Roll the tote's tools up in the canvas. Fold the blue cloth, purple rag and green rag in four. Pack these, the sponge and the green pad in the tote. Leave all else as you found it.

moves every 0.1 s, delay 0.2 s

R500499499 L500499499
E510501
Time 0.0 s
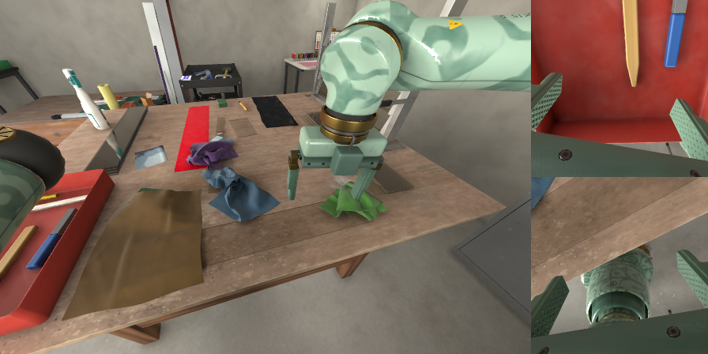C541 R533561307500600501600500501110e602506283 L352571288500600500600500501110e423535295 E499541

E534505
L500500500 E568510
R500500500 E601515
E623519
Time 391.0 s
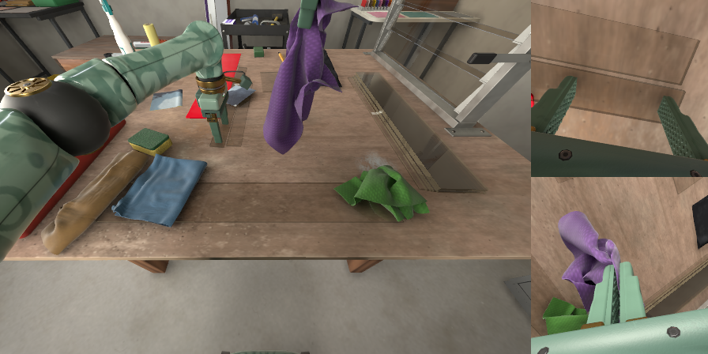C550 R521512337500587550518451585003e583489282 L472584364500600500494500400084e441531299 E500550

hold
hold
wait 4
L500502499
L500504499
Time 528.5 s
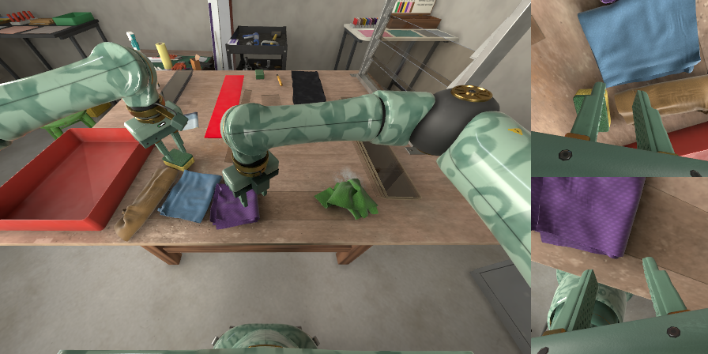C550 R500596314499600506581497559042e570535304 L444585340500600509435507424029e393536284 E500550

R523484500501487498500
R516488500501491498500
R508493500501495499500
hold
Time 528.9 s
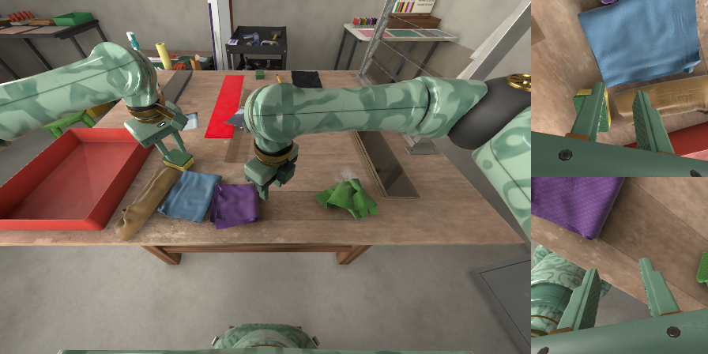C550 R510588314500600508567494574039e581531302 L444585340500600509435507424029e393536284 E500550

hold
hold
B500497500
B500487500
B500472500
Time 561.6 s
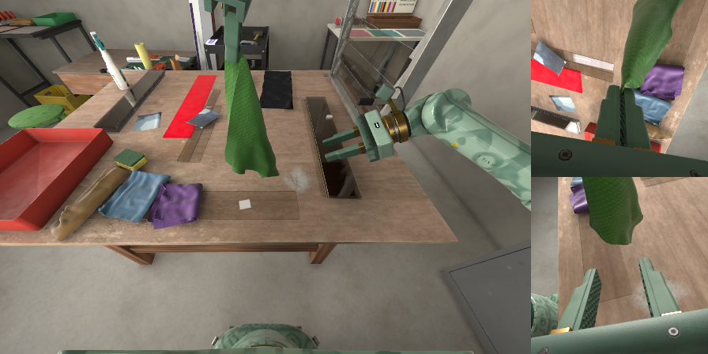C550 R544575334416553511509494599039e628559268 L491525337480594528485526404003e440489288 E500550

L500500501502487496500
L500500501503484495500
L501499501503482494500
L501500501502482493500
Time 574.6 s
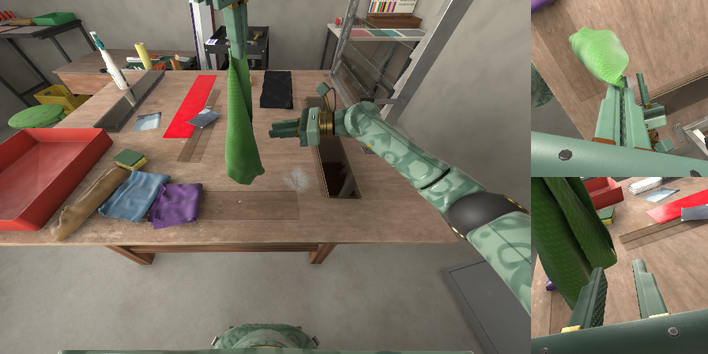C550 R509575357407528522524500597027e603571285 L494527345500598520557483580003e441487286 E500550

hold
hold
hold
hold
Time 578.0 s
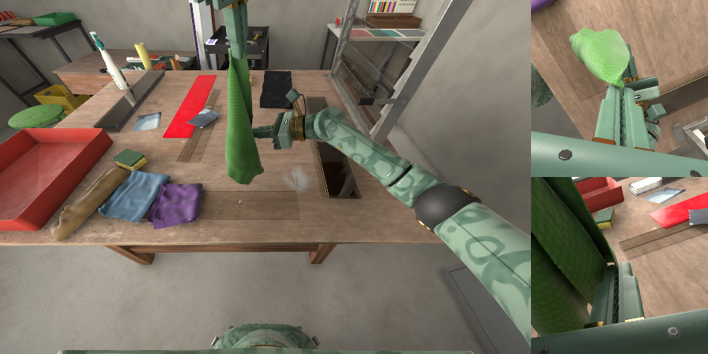C550 R494580359407528523524500597001e590573290 L494527345500598520557483580003e441487286 E500550

hold
hold
hold
hold
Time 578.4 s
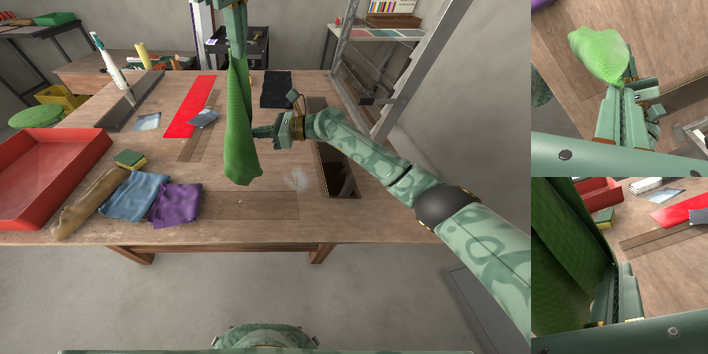C550 R494580359407528523524500597001e590573290 L494527345500598520557483580003e441487286 E500550

hold
hold
hold
hold
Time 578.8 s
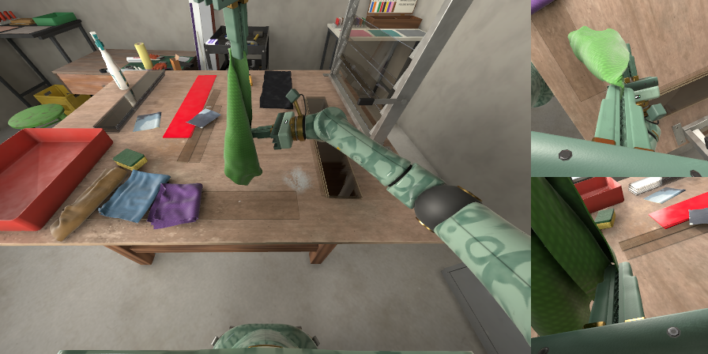C550 R494580359407528523524500597001e590573290 L494527345500598520557483580003e441487286 E500550

hold
hold
hold
hold
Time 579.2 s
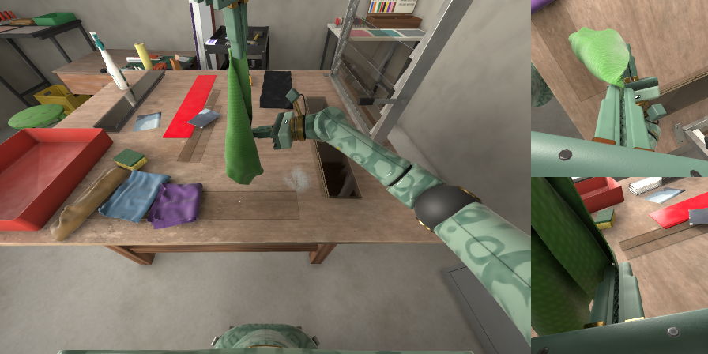C550 R494580359407528523524500597001e590573290 L494527345500598520557483580003e441487286 E500550

R502498498500500498500 L499500499500503501500
R504497497500500497500 L497501498500508502500
R507495495500499494500 L496502497500513502500
R509494493500498492500 L495503496500516503500
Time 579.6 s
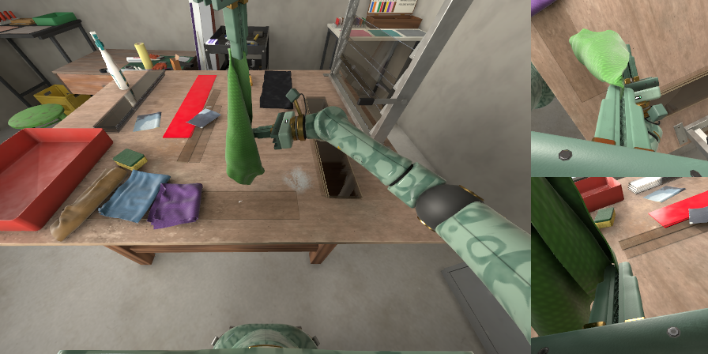C550 R495579359407530523524500597001e591572290 L493527344500598520562484577003e440488287 E500550

R510493492500498491500 L494504495500517504500
R510494492499498492500 L494504495500517504500
R510494493499498492500 L494503496500518504500
R510494493500498491500 L494503496500518504500
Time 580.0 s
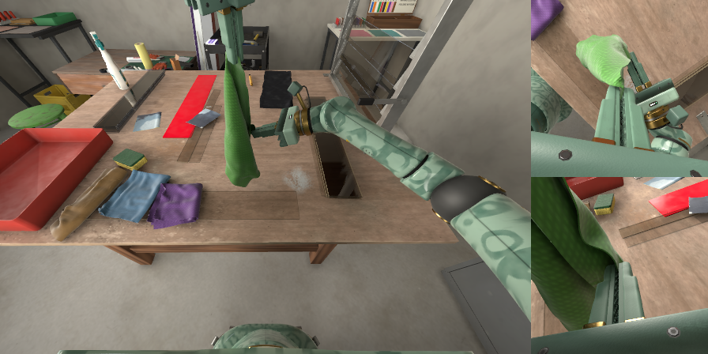C550 R498577356410539521522498598001e595567291 L491528343500598521577487563003e437489287 E500550

R510494493500498491500 L494504496500518504500
R510493492500498491500 L495504495500518504500
R510494492499498491500 L495504495500518504500
R511494493499498491500 L494503496500518504500
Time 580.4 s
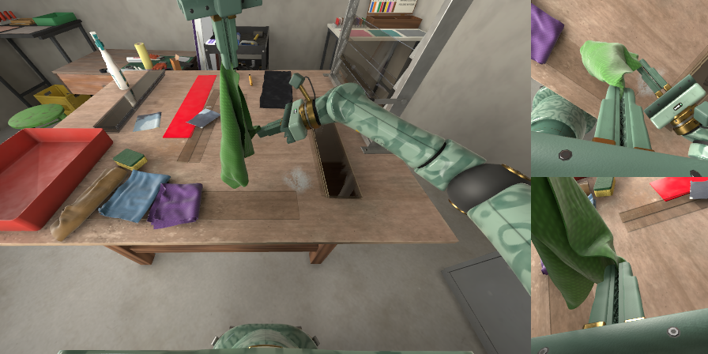C550 R503575353416551519519496598001e600559293 L489530341500598521592492538003e432492289 E500550

R511494493499498492500 L494504496500518504500
R510493493500498492500 L494504495500518504500
R510493492500498491500 L494504495500518504500
R510493492500498491500 L494504495499518504500
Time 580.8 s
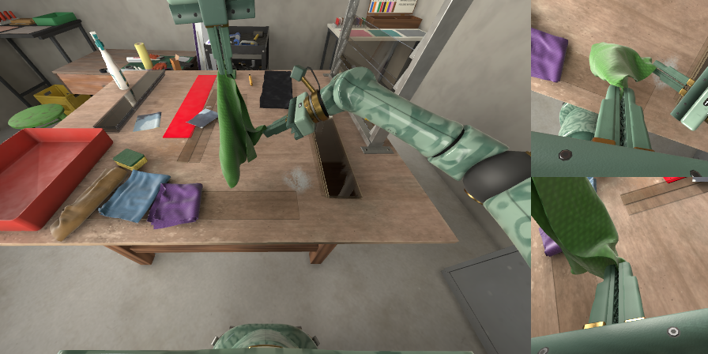C550 R507573351422560516517495598001e601554293 L486532340500598521599497516003e429494289 E500550

R509493492499498491500 L494504495499518504500
R509493492499498491500 L495504495500518504500
R508492492500498491500 L494504495500518504500
R508492492500498492500 L494504495500518504500
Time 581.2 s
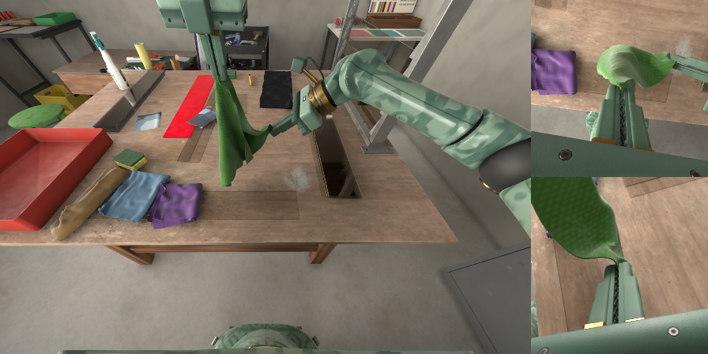C550 R511570347431571514513493599001e603546294 L484534338500598521599503486003e424498291 E500550

R508492492500499491500 L494505495500518504500
R508491492501499490500 L494505495500517504500
R507490491501500489500 L494505495500518504500
R507490490501500489500 L494505495500518504500
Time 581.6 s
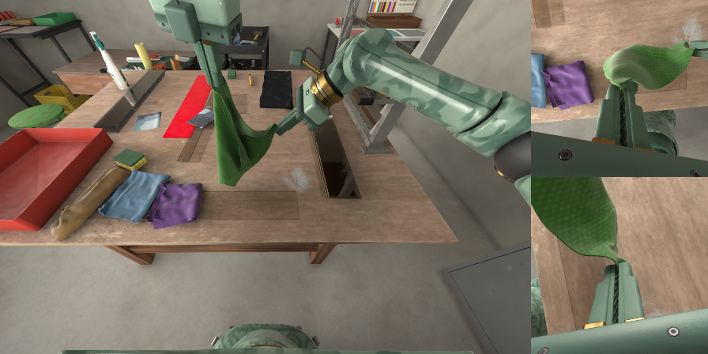C550 R514567345438578513511492599001e604542294 L482536336500598521593508464003e421501291 E500550

R506490491502500489500 L493505495500518504500
R506490491502499490500 L494505494500518504500
R505489490501499490500 L494505494500518504500
R505489490501500489500 L494506494500518504500
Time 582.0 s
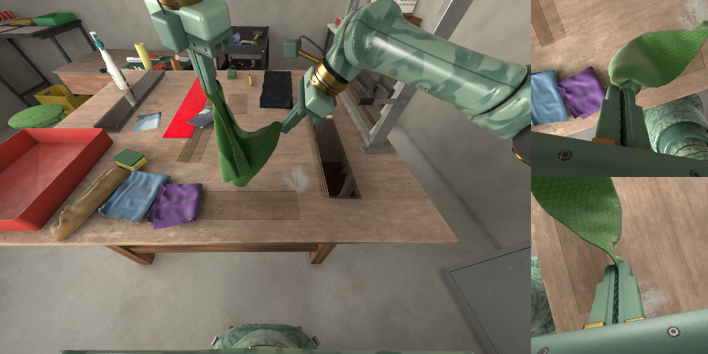C550 R517563341451586515509488599001e603534294 L479538335500598521580513442003e418504292 E500550

R504489491501500489500 L493506495499517504500
R504489490502500489500 L493506495499517504500
R505488490502500490500 L494506494500518504500
R505488490501500490500 L494505494500518504500e494512502
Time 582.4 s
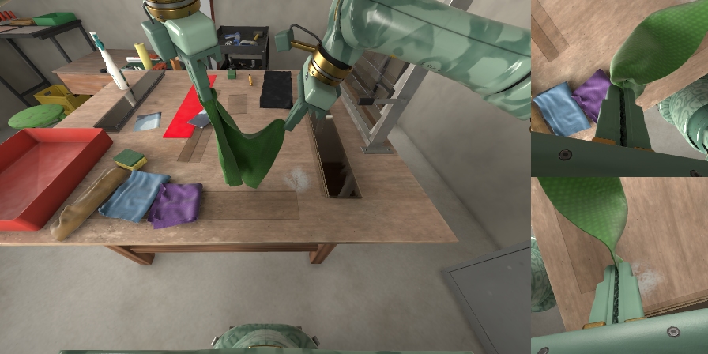C550 R519559337464592516507485599001e601525295 L476541333500598521562516423003e415508292 E500550

R505488490501499489500 L493505494500518504500e493515502
R504488491501499489500 L493506495500518504500e493513501
R505488491501500489500 L494506495500518504500
R505488490502500490500 L494506494500518504500
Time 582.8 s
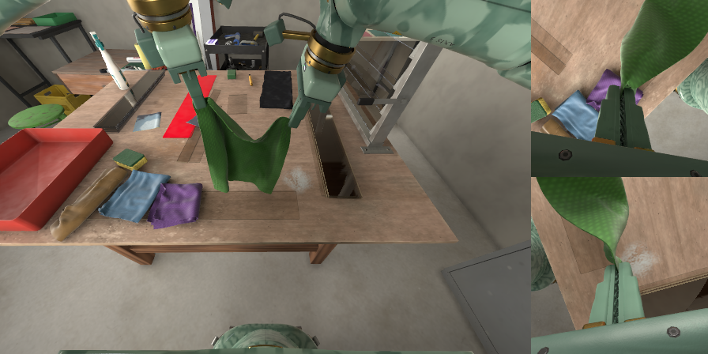C550 R521554333478596518505482598001e598517294 L474544330500598521539519410003e412513292 E500550

R505488490502500490500 L494505494500518504500
R504488490501500490500 L494506494500517504500
R504490493501500491500 L495504495500514503500
R503493495501500493500 L496503497500510503500
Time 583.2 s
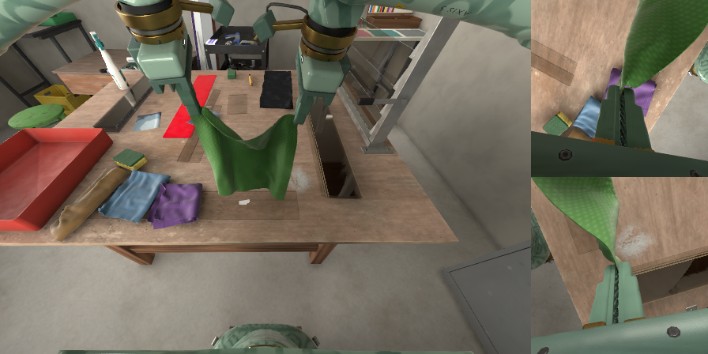C550 R523549329494598520502480598001e593506293 L471546328500598521510521403003e408518292 E500550

R502496497 L498501498500506502500
hold
hold
hold
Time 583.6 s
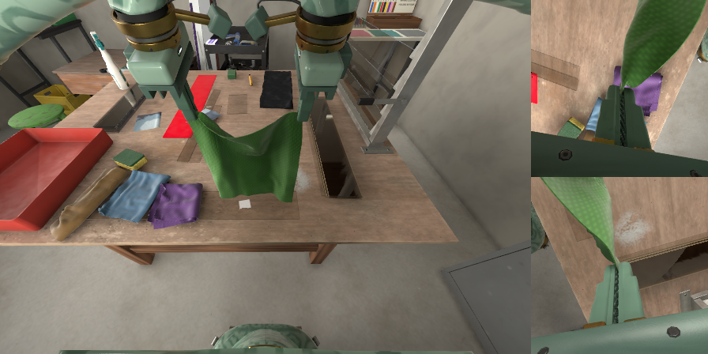C550 R524547328500598521501479598001e591503292 L470547327499598521500521402003e407519292 E500550

hold
hold
hold
R502500499 L499500500
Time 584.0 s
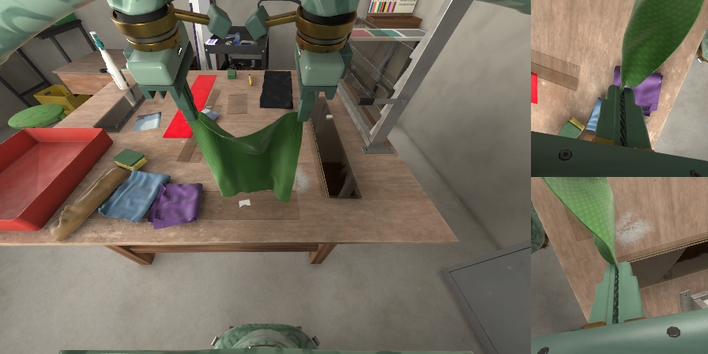C550 R524547328500598521501479598001e591503292 L470547327499598521500521402003e407520292 E500550

R503500499 L497500500
R504499499 L496500499
R503499499 L496499499
R503499499 L496499499
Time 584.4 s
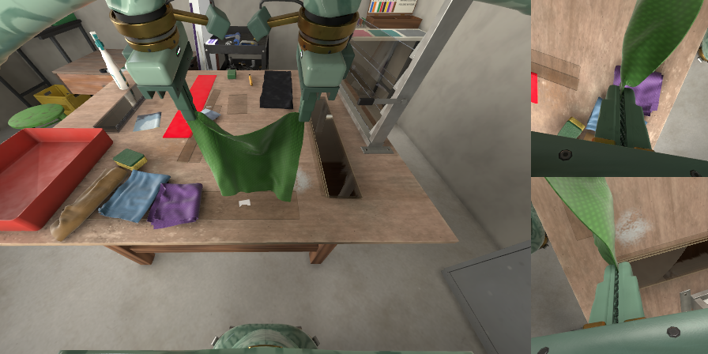C550 R525547328500598521501479598001e592503291 L469548327500598521500521402003e406520291 E500550

R504500499 L496499499
R504499500 L497500499
R504499500 L497499500
R504499499 L497499500
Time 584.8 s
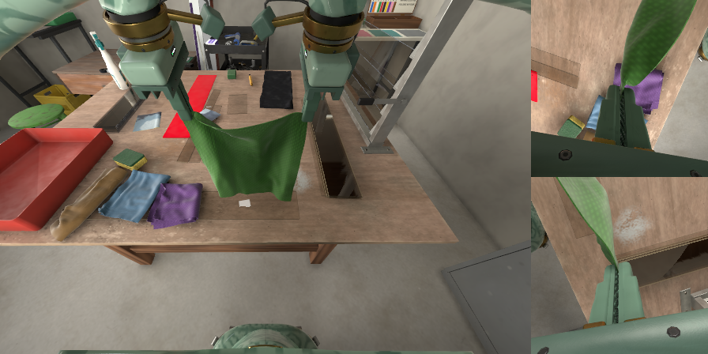C550 R526547328500598521501479598001e593503291 L467548327500598521500521402003e405520291 E500550

R504500499 L496499499
R503499499 L496500499
R503499500 L496500499
R503499500 L496500499
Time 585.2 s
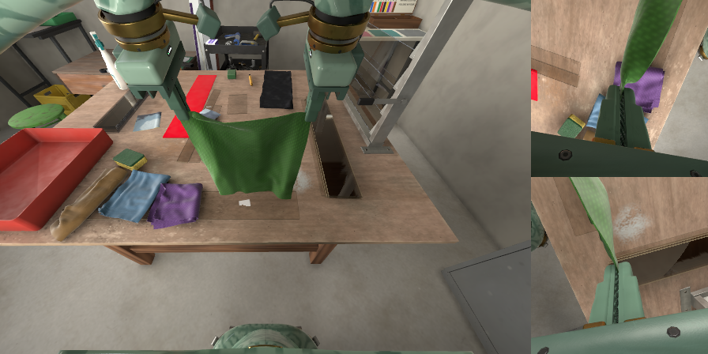C550 R528547328500598521501479598001e595504291 L466547327500598521500521402003e404520290 E500550

R504500499 L497499499
R504500499 L497499500
R503500499 L497499500
hold
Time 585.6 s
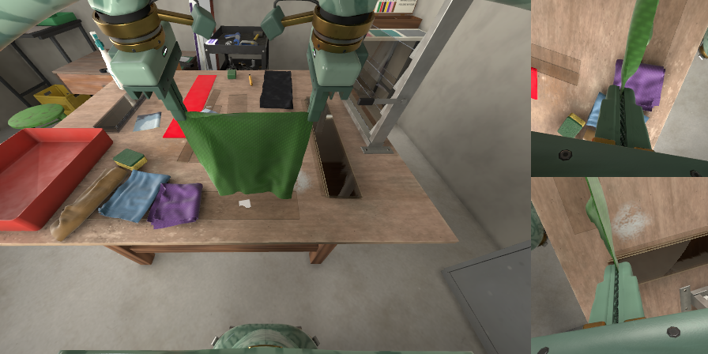C550 R529547328500598521501479598001e596504290 L465548327500598521500521402003e403520290 E500550

R501499499
R500499499
hold
hold
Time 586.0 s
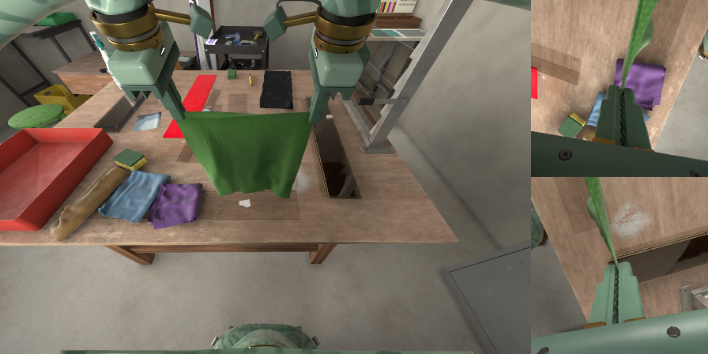C550 R530547327500598521501479598001e596504290 L464547327500598521500521402003e403520289 E500550

hold
hold
hold
hold
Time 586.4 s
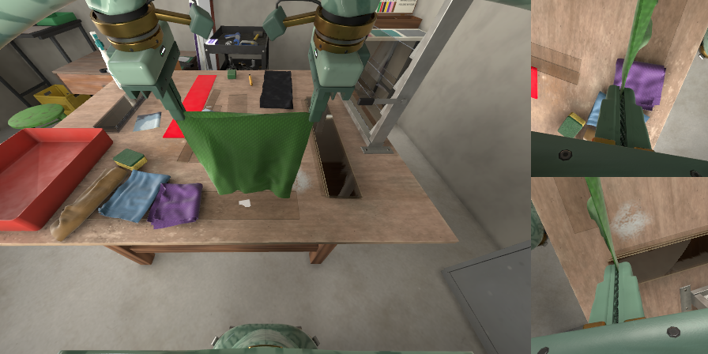C550 R529547327500598521501479598001e596504290 L464547327500598521500521402003e403520289 E500550

hold
hold
hold
hold
hold
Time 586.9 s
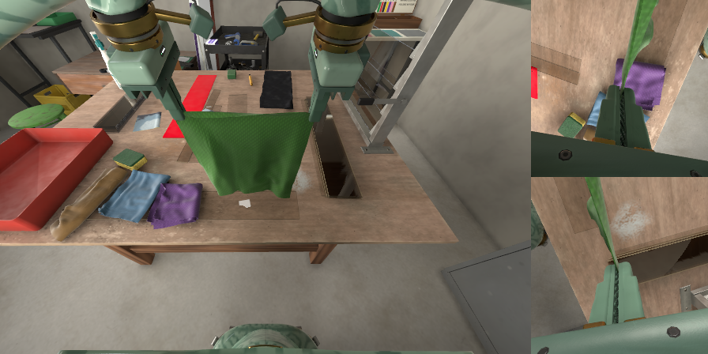C550 R529547327500598521501479598001e596504290 L464547327500598521500521402003e403520289 E500550

hold
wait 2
R500499506 L500499505
R500499512 L500499511501500500500
R500499519501499500500 L500499519
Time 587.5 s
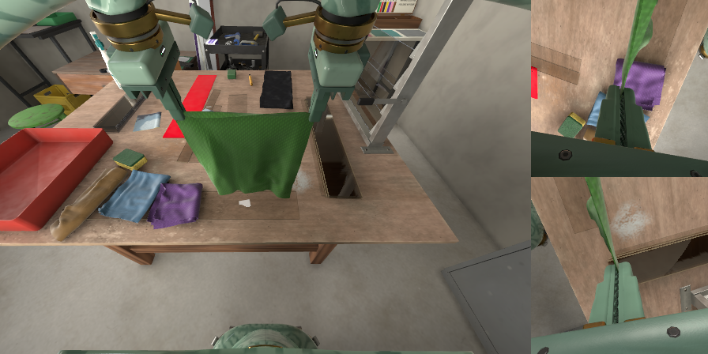C550 R529547328500598521501479598001e596504290 L464547327500598521500521402003e403520289 E500550

R499499524502499500500 L500499524502500500500
R499498527503500500500 L500498526503500500500
R499498528503500500500 L500498527
R499498528503500500500 L500498527503500500500
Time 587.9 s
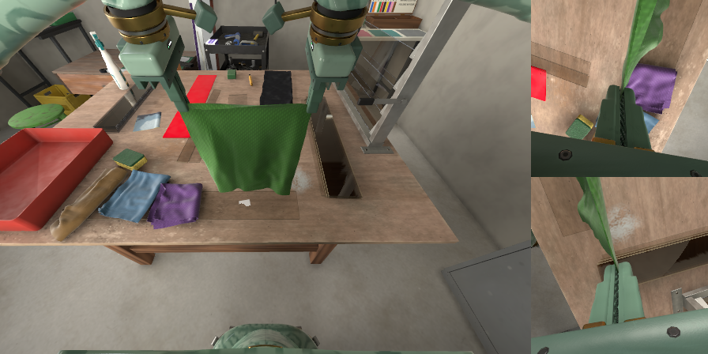C550 R529547336500598522500478598001e594506292 L464547336500598522500522402003e405522291 E500550

R499498528503500500500 L500499527503500500500
R498500528503499500500 L501500527503500499500
R499502526503499500500 L501501525503500499500e513513508
R499510517 L501510517
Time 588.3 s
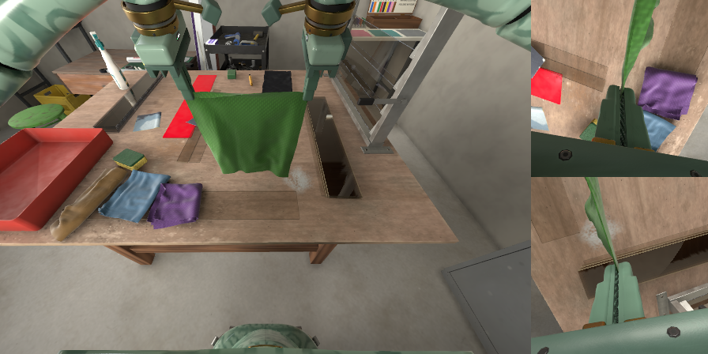C550 R529546350500597525500475597001e587509296 L464547349500597525500525403003e412525296 E500550

R499518507502500500500 L500518507502500500500
R499522495 L500522496
R500522487 L500522487
R500520481499500500500 L500521481
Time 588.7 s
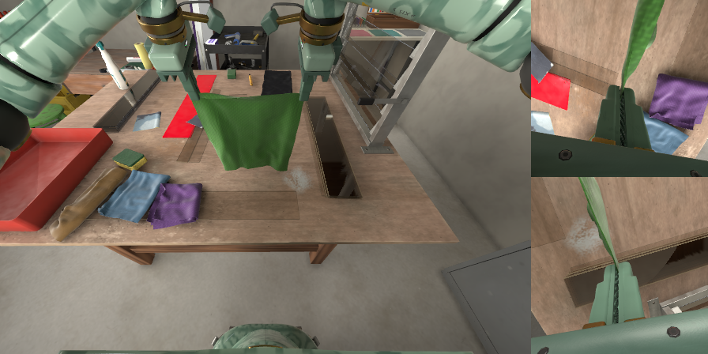C550 R529553354500596527500473596001e587513297 L464553353500596528500528404003e413532297 E500550

R501518479 L500518479499501500500
R500517477498500500500 L500517478498500500500
R500516476 L500516477497500500500
R500516476498500500500 L500516477
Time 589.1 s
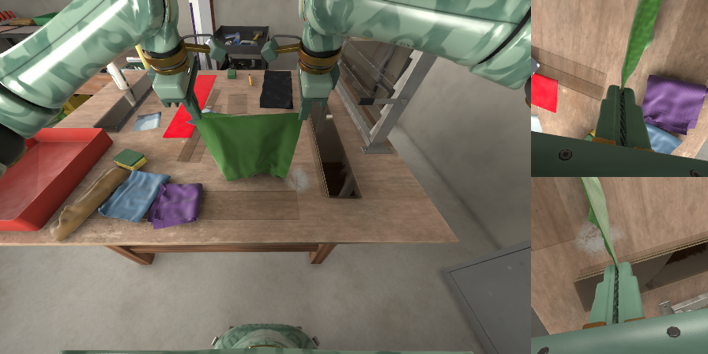C550 R529560347500596527500473596001e591516297 L464561346500596528500528404003e409535295 E500550

R501516476 L500516477
R501516477498500500500 L500516477498500500500e491510494
R500516477498500500500 L500517477497500500500
R500516478497500500500 L500517478497500500500
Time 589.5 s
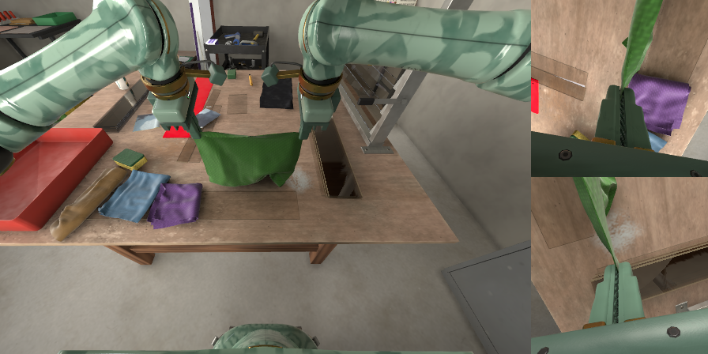C550 R529567337500597525500475597001e595518296 L464568336500597526500526403003e404538292 E500550

R501517478497500500500 L500518478497500500500
R501518478497500500500 L500517478497501500500
R500518477497499500500 L500518477497501500500
R500517477497499500500 L499518478497500500500
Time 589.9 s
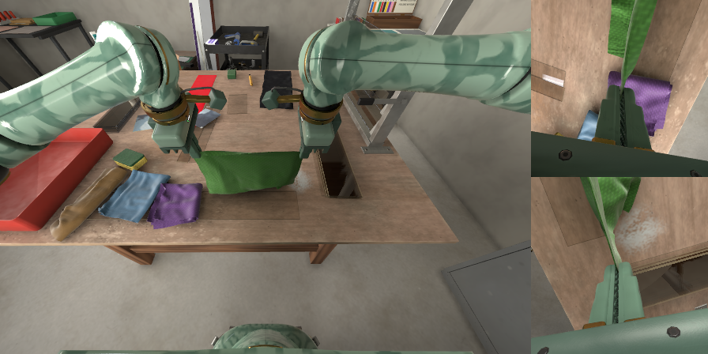C550 R529574328500598522500478598001e598520295 L464575327500598522500522402003e401542290 E500550

R500517478497500500500 L500518478497500500500
R500517478497500500500 L500517478497500500500
R500518478497500500500 L500517478497500500500
R500517478497500500500 L500518478497500500500
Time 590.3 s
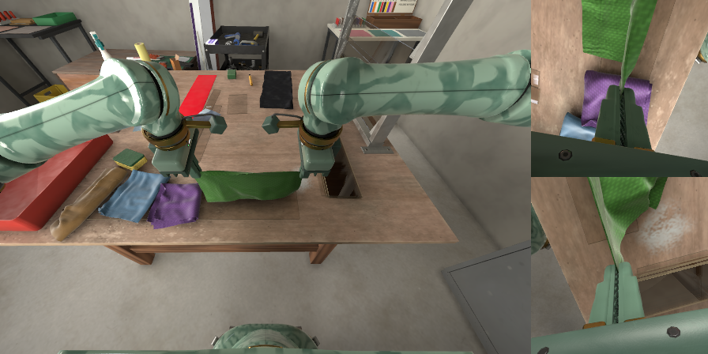C550 R529582319500598518500482598001e599523295 L464583318500598518500518402003e398545287 E500550

R501517477497500500500 L500518478497500500500e497513494
R501517477497500500500 L500517477497500500500
R500516477496500500500 L500516477496500500500
R500516476496500500500 L500516477495501500500
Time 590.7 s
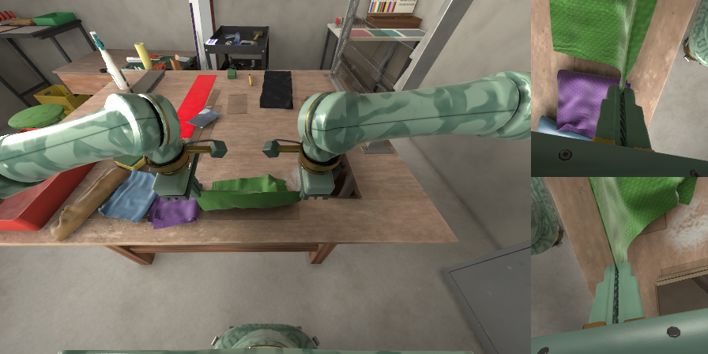C550 R529590310500599514499486599001e600526295 L464590309500599514500514401003e396550285 E500550

R500516476496500500500 L500516477495500500500
R500515476496500500500 L500516476496500500500
R500515476495500500500 L500516476496500500500
R500512481496500500500 L500513481496500500500
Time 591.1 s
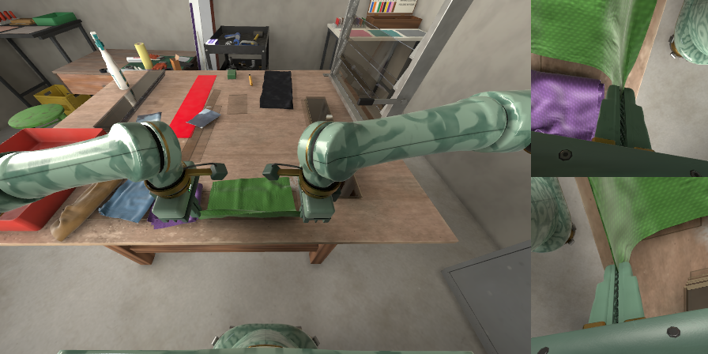C550 R529597300500600508500492600001e600530296 L464598299500600508500508400003e394554282 E500550

R501509486497500500500 L500509486
R501505492 L500504492
hold
L500500500499500500500
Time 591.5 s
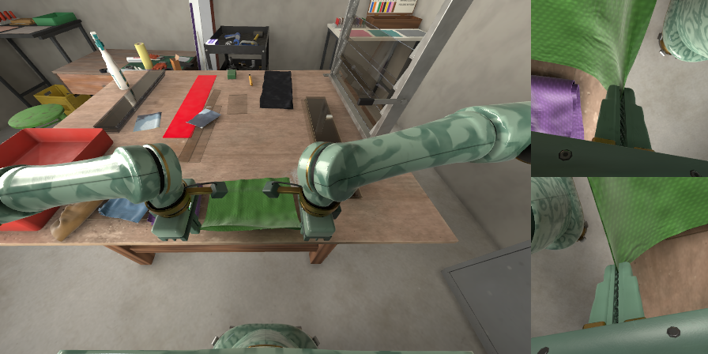C550 R529601294500600504500496600001e600533296 L464602293500600504500504400003e393556280 E500550

hold
hold
L500499499
hold
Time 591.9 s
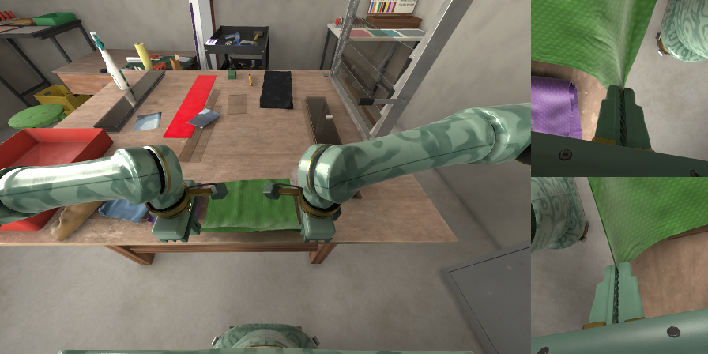C550 R529602294500600503500497600001e600533296 L464603293500600503500503400003e393557280 E500550

hold
hold
hold
R500499499
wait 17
R499498505 L500498504
R499496511499500500500 L500496509
R499494518 L499493514499500500500
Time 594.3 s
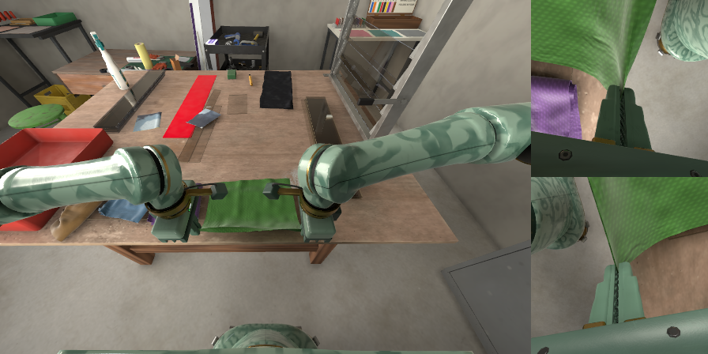C550 R529601294500600503500497600001e600533296 L464602293500600503500503400003e393557280 E500550

R498493522499500500500 L499491518
R498492524499500500500 L499491521499500500500e504498505
R498492525499500500500 L499492521498500501500
R498494526498500500500 L499495521
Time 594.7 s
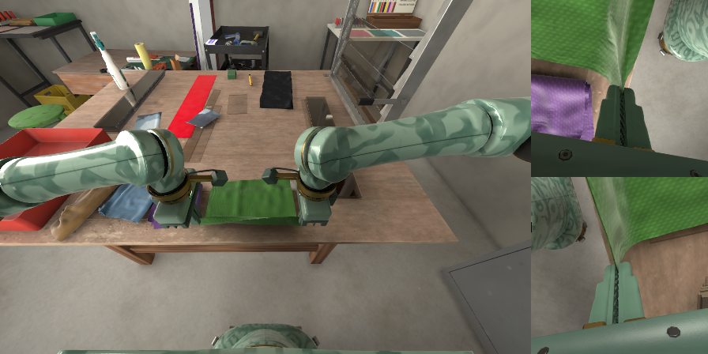C550 R528599302500600502500498600001e600532296 L464600299500600502500502400003e394555282 E500550

R498497526498500500500 L499497522498500500500
R498501525497500500500 L499500522497500500500
R498503525497500500500 L499502521497500500500
R499505525496500500500 L499504521497500500500
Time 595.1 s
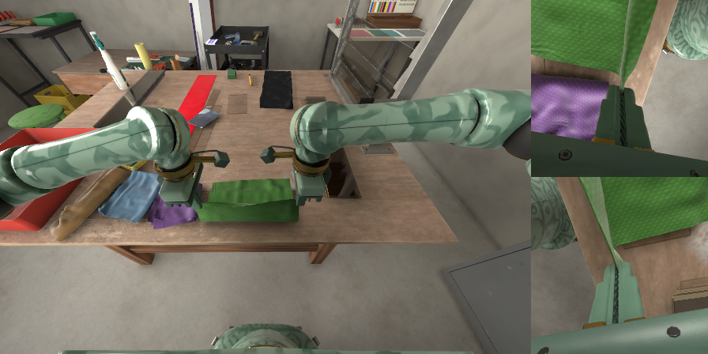C550 R528597312500600499500501600001e598532297 L463598308500600499500499400003e396554284 E500550

R499507525497500500500 L499506521497500500500
R498508524497500500500 L499508521496500500500
R498509524497500500500 L500509520496500500500
R499511523496500500500 L500511519496500500500
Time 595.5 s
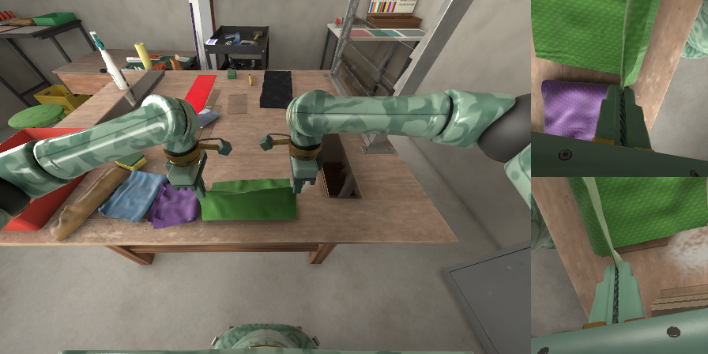C550 R527600324500600492500508600001e592535299 L463600318500600492500492400003e401555287 E500550

R499513522496500500500 L500512518497500500500
R499514521496500500500 L500514518496500500500
R498515519497500500500 L499515517496500500500e515512504
R499517519497500500500 L499517516496500500500
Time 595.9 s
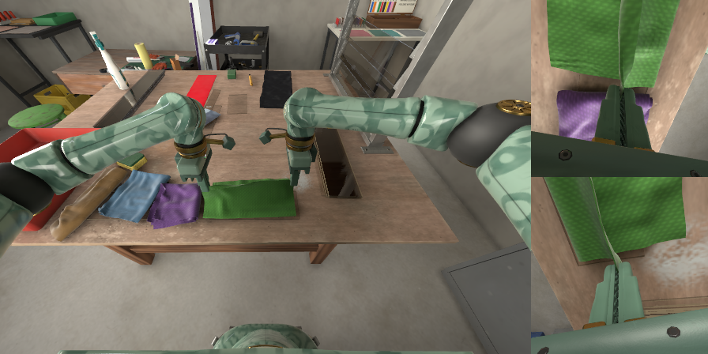C550 R527604332500599486500514599001e587539301 L463605325500599487500487401003e405557289 E500550

R499517518496500500500 L499516515497500500500
R499514515497500500500 L500514512497500500500
R499509511498500500500 L500510508498500500500
R500505506 L500505504
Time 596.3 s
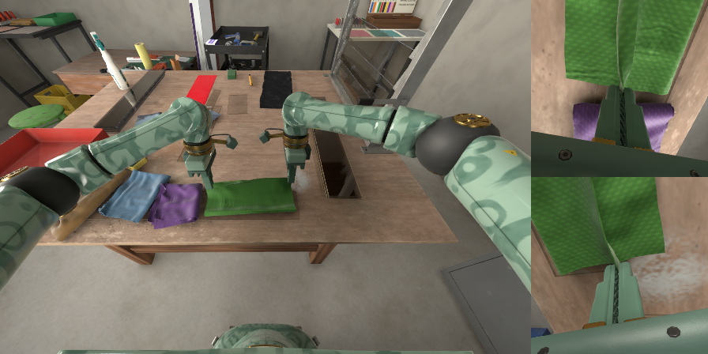C550 R526612341500598480500520598001e577546302 L462613333500598480500480402003e412562292 E500550

hold
hold
hold
hold
R500501501 L500501501499500500500
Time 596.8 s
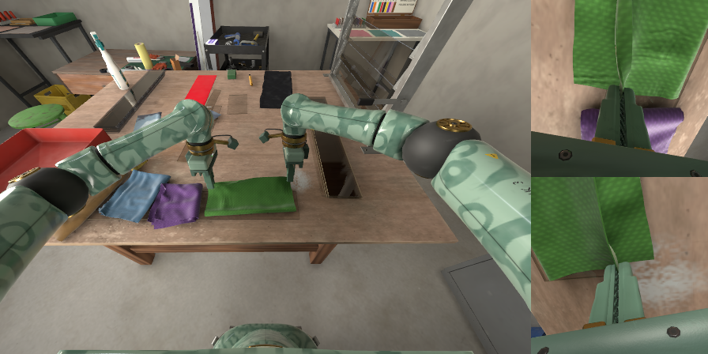C550 R526614343500598479500521598001e575547303 L462614334500598480500480402003e414563292 E500550

R500503503 L500503503
R500506505499500500500 L500506506499500500500
R500508507 L499509508498500500500
R500509508499500500500 L499510509
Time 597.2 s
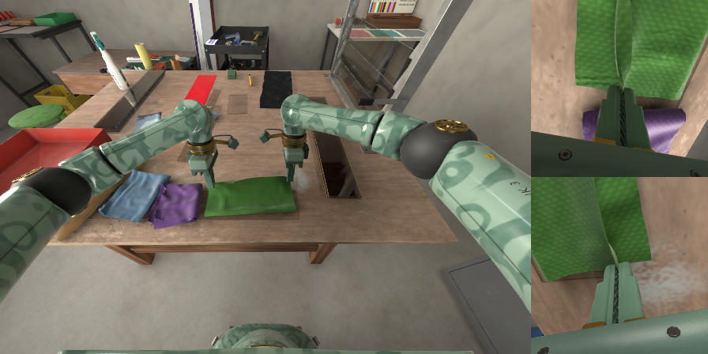C550 R526615344500598478500522598001e573548303 L462616336500598478500478402003e415563293 E500550

R500509508499501500500 L499509509499500500500
R500507506499501500500 L499507507499500500500
R500505504499500500500 L499505504
L499502502
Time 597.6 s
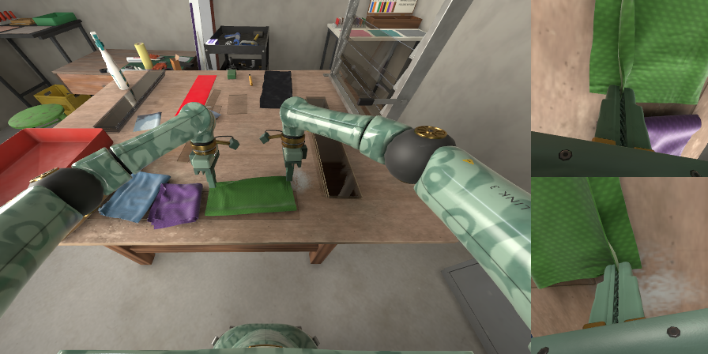C550 R526618347500597477501523597001e569550302 L462619339500597476500476403003e419565293 E500550

hold
hold
hold
hold
R500500500502500500510 L500499500502500501510
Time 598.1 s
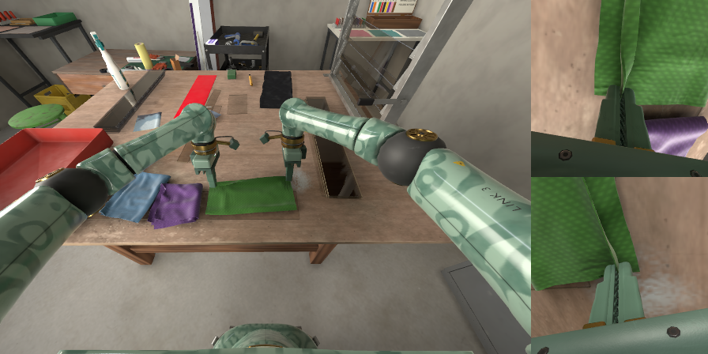C550 R526619348500597476500524597001e566551302 L461620340500597476500476403003e420565294 E500550

R500499501504500500516 L500499501504500501516
R500499501505500500500 L501499501504500500500
R500499501504500500500 L500499501504500500500
R500499500503500500500 L500499501503500500500
